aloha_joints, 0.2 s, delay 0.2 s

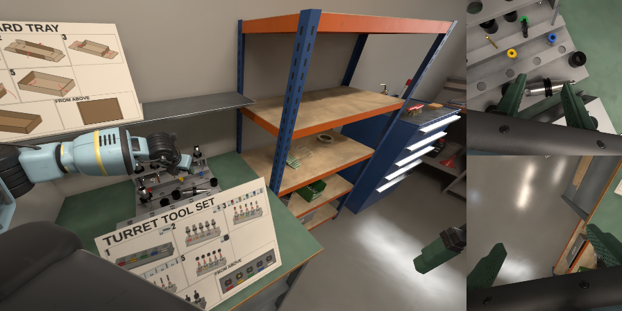R joints 91 62 -56 131 -76 111 -101, 319 -279 303, 0 1 -100, 17 99 1, 110. L joints 97 67 -97 106 -119 62 57, 530 389 157, 49 7 -87, 15 -99 0, 48. Torso joints 502. Base. Camera 116 30 603, 76 28 -58, 34 -94 0
[1.701, 1.161, -1.689, 1.852, -2.082, 1.084, 0.996, 0.44, 1.587, 1.091, -0.973, 2.283, -1.331, 1.946, -1.756, 1.00, 0.502, 0.000, 0.000, 0.000]

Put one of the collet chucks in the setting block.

[1.738, 1.251, -1.723, 1.954, -2.166, 1.270, 1.380, 0.44, 1.589, 1.090, -0.972, 2.283, -1.331, 1.947, -1.756, 1.00, 0.502, 0.000, 0.000, 0.000]
